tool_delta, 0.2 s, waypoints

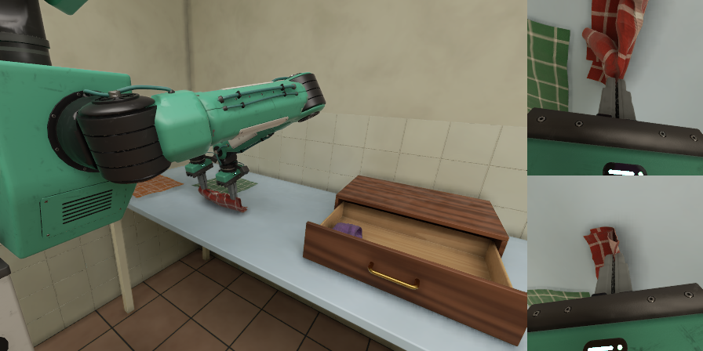R -105 384 912, 12 98 18, -55 21 -81, 2. L -247 385 1014, 13 98 18, -54 22 -81, 2. Base. Camera 462, 1 31 95, 100 -4 0

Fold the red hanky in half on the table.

R502540520509500500498 L500540519509500500498 B500500500
